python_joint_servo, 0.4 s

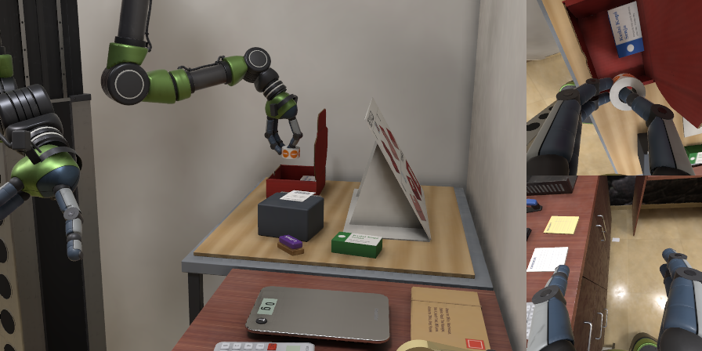R joints 22 -7 106 13 -40 104, 540 -458 198, 38 -66 -64, -87 -50 0, 126, tips 0 -75 146, 12 74 147, -12 74 147. L joints 62 -19 120 31 -74 116, 272 492 146, 0 17 -98, 100 5 1, 5, tips 0 12 145, 12 -10 146, -12 -11 146. Torso joints 818. Base. Camera 1242 -867 468, -59 77 -23, 79 61 0
right.servo_j([0.379, -0.118, 1.853, 0.222, -0.700, 1.813])
right.gripper.move(0.126)
right.move_thumb(0.000, -0.075, 0.146)
right.move_index(0.012, 0.074, 0.147)
right.move_middle(-0.012, 0.074, 0.147)
left.servo_j([1.085, -0.324, 2.100, 0.538, -1.283, 2.021])
left.gripper.move(0.005)
left.move_thumb(0.000, 0.012, 0.145)
left.move_index(0.012, -0.010, 0.146)
left.move_middle(-0.012, -0.011, 0.146)
torso.move(0.818)
base.move(0.000, 0.000, 0.000)

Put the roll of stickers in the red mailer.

left.servo_j([1.065, -0.263, 1.914, 0.581, -1.103, 2.009])
left.gripper.move(0.000)
left.move_thumb(0.000, -0.002, 0.140)
left.move_index(0.012, 0.003, 0.140)
left.move_middle(-0.012, 0.002, 0.140)
